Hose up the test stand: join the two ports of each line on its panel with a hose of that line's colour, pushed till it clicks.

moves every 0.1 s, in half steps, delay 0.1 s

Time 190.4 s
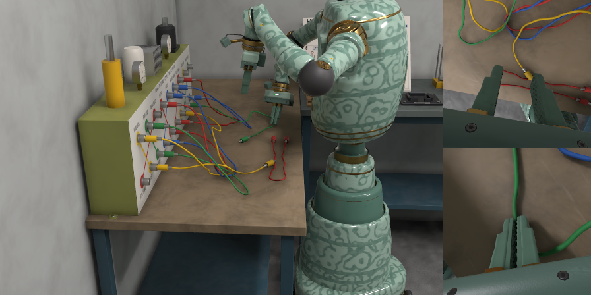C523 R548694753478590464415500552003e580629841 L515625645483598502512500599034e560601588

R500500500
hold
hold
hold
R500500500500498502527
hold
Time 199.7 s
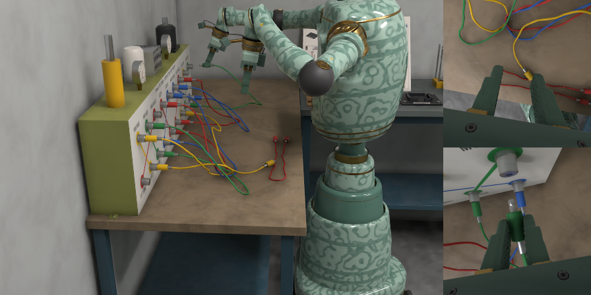C523 R482644796458591506512500599017e561606838 L515625645483598502512500599034e560601588

hold
hold
hold
hold
hold
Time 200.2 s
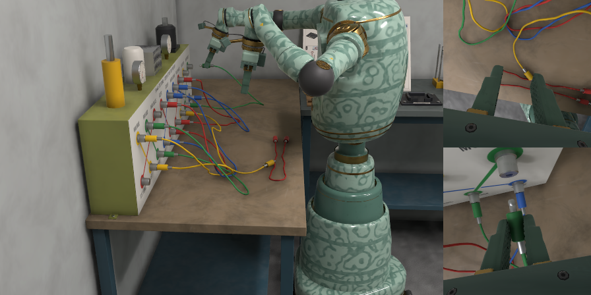C523 R482644796458591506512500599017e561606838 L515625645483598502512500599034e560601588

hold
hold
hold
hold
hold
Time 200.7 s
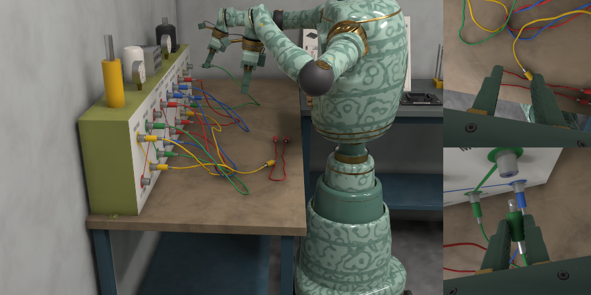C523 R482644796458591506512500599017e561606837 L515625645483598502512500599034e560601588

hold
hold
hold
hold
R490500501
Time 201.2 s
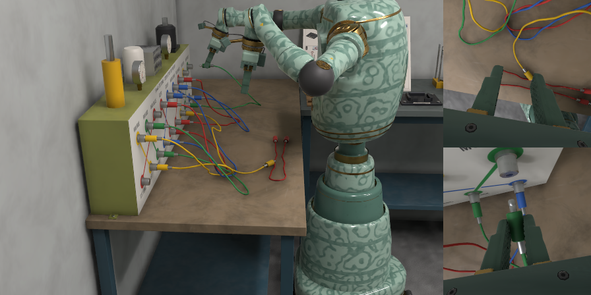C523 R482644796458591506512500599017e561606837 L515625645483598502512500599034e560601588

R480504505
R474504506500500502500
R472502506
R476500504
R482500503
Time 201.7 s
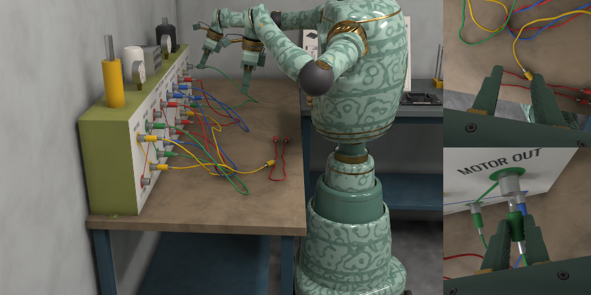C523 R475645798458590505512500599017e558607835 L515625645483598502512500599034e560601588

R486498503
R486498501
R488498501500502502500
hold
hold
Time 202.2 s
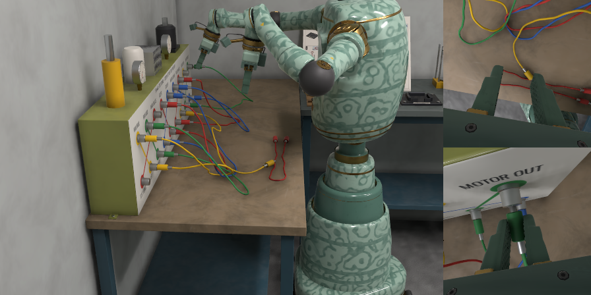C523 R473645798458591506513500599017e556607833 L516625645483598502512500599034e560601588

hold
hold
R490498501
R484498501
R478498503
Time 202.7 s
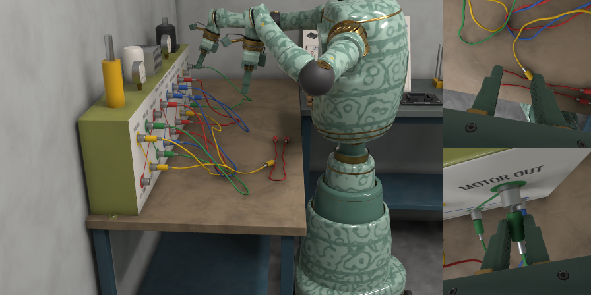C523 R473645798459591506513500599017e556607833 L516625645483598502512500599034e560601588

R474498502
R470498502
R468498504
hold
hold
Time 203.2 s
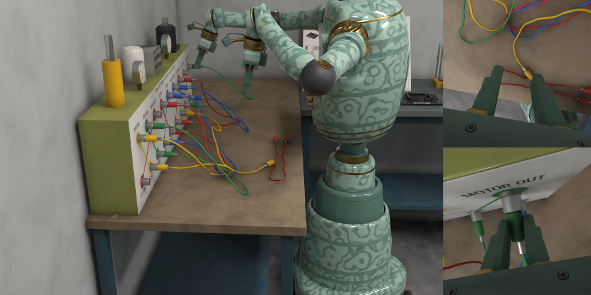C523 R471645798460591506513500599017e554607831 L516625645482598502512500599034e560601588

R482498503
R488498501
R494498500
R498498498
R498498498
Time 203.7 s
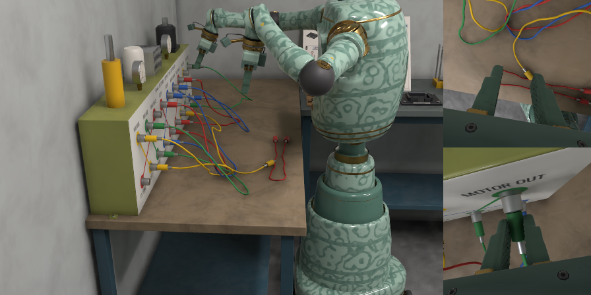C523 R471645798459591506513500599017e555607832 L515625645483598502512500599034e560601588

hold
R498498498
hold
R498498498500500502517 L500498500
L500488500
R500498498 L500474500
R506490498500500502500 L502452500
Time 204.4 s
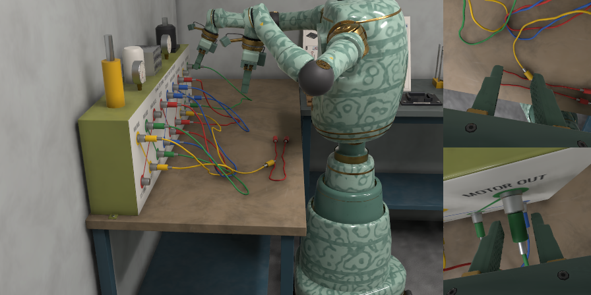C523 R471645798458591506513500599034e555607832 L515624645483598502512500599034e560600588

R514476501 L502430500e488452505
R522454499 L502418500e490438505
R528436498e504486506 L502418500500502500500e494436506
R526418498e501460508 L504438502500518500500e504448500
R526414500500500498500 L508464505500536502500e514466497
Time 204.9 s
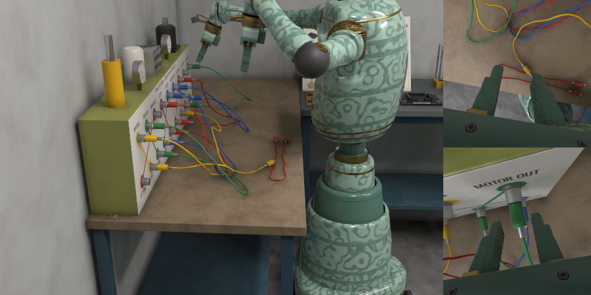C523 R475635798457590506513500599034e557604834 L515606646483598502513500599034e557588590

R552434507500500494500 L512498505500552502500e523490492
R583464518499500488500 L516526507500562502500
R601490523499498484500 L515536511500564502500
R605502523499498484500 L515536511502566502500
R607510523499500484500 L517538509502566502500
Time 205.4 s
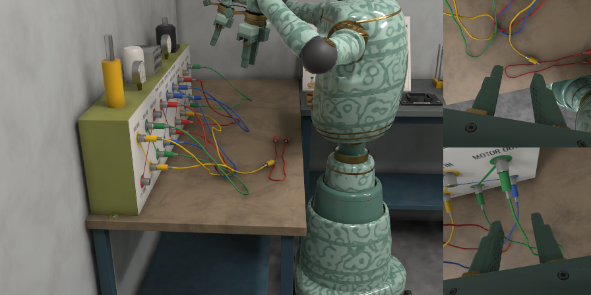C523 R492621800463593505513500599034e565593842 L518607647485598511558500581034e561586587

R609510521497500484500 L517538509502566502500
R607512521497500484500 L517538509502566502500
R605512523499500484500 L517538509500566500500
R597510521499500484500 L518538507500564500500
R585508518499500486500 L518538507502564500500
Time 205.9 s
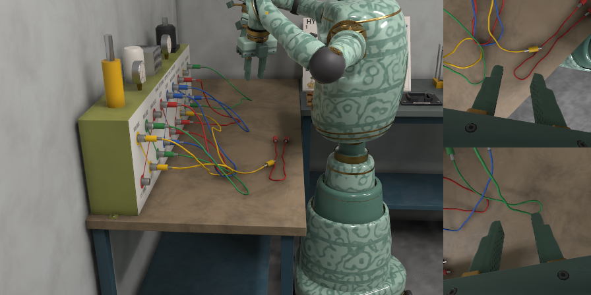C523 R521624806475597503512500599034e585591852 L523618650493598520595500532034e566592585

R561506512499498490500 L518538507502566500500
R538504509 L518536505502566500500
R518502505500500496500 L518538505502566500500
L518542505502564500500
L516558505504556498500
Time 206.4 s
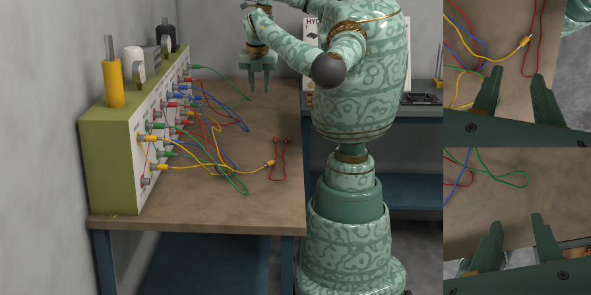C523 R535625809482598502512500599034e597591855 L528628652507597522595500470034e567596585

L514578505506546496500
R500500498 L510592505510528495500
L506600502511510493500
L504602502511500493500
L502600502511500493500
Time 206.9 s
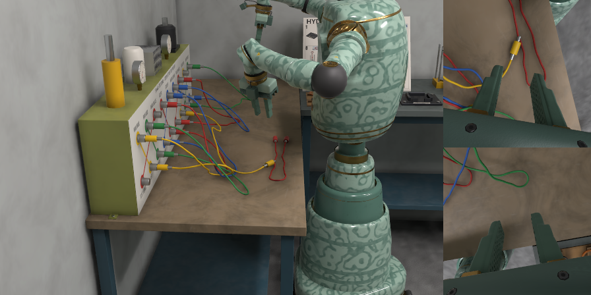C523 R535625809482598502512500599034e596591855 L531651653519595525580500440034e568602585

L500592502510500495500
L502580502508498495500
L502556500506498496500
L500534500504500498500
L500514500
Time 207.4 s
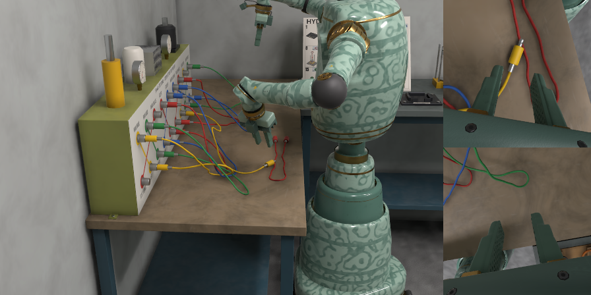C523 R535625809482598502512500599034e596591855 L531674653526591533580500440034e568609586

hold
hold
hold
hold
L504508504500504500500
L507520511500508500496
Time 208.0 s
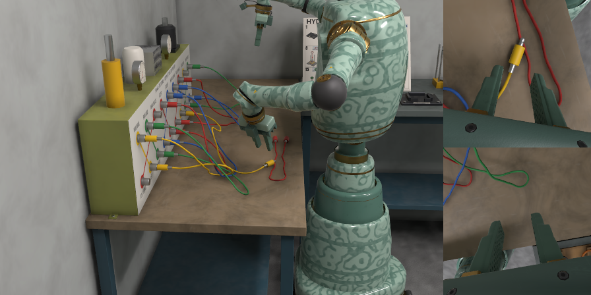C523 R535625809482598502512500599034e596591855 L531676653526591534580500440034e568610586

L511536519500514500500
L516550525500518500500
L516554523500516500500
L513550519500510502500
L509540513500506502500
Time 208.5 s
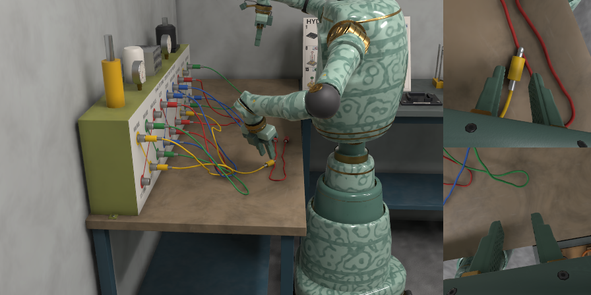C523 R535625809482598502512500599034e596591855 L535688659530590530571500430030e564619590

L505526508
L495512512
L483502517
L481500517
L485502513
